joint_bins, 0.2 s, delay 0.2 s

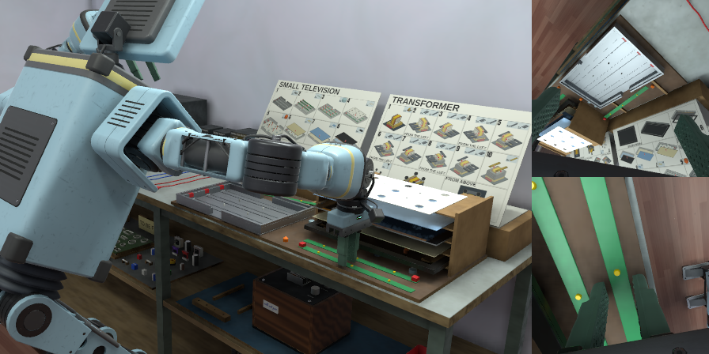R joints 73 95 -55 105 90 -77 -76, 383 -553 826, 0 0 -100, -100 4 0, 25. L joints 145 59 -64 120 126 -93 15, 368 191 1174, 17 -45 -88, 86 50 -9, 110. Torso joints 358. Base. Camera -608 -1220 1353, 70 66 -28, 69 -72 3

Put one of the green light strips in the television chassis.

128 128 128 128 128 128 128 19 128 128 128 128 128 128 128 255 128 128 128 128
